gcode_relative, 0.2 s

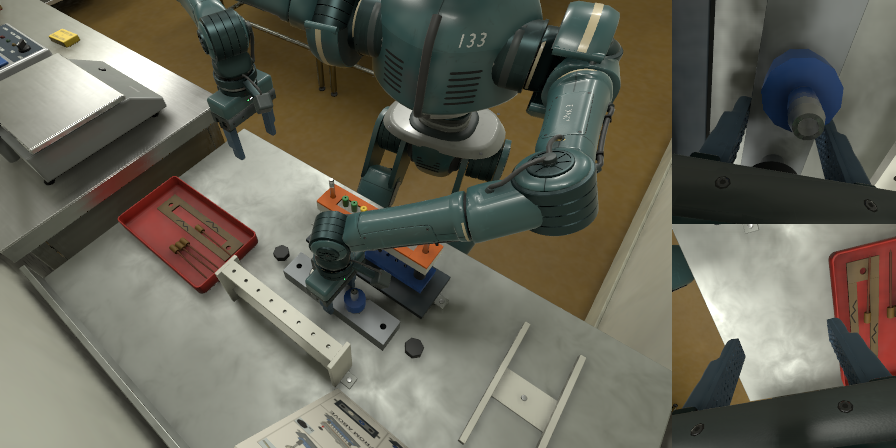R 324 -264 223, 0 0 -100, 98 -18 0, 74. L 464 -17 31, 0 0 -100, 98 -19 0, 56. Base. Camera 741 172 730, -49 -32 -81, -47 88 -6

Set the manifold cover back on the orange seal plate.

T2 G91 G1 X0.0 Y-0.4 Z33.6 A-0.1 B-0.1 C0.0 S45.8
